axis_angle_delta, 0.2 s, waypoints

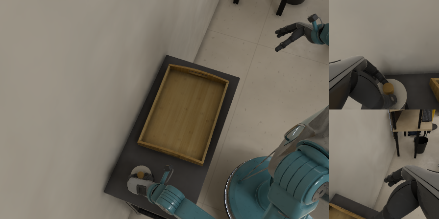R 411 -169 278, 43 66 -62, 52 -74 -42, 96, tips 15 -12 123, 21 106 124, 4 106 125. L 377 499 97, 42 -30 -86, -58 -81 0, 14, tips 17 -26 124, 16 -65 126, 6 -45 62. Base. Camera 91 559 1284, 34 -22 -92, -62 -78 -4

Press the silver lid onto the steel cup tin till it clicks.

left position: 0.0 0.0 0.2; gripper: 2.4; thumb: -0.1 0.5 0.0; index: -0.1 -1.0 -0.1; middle: 0.0 0.2 0.7
base: 0.0 0.0 0.0
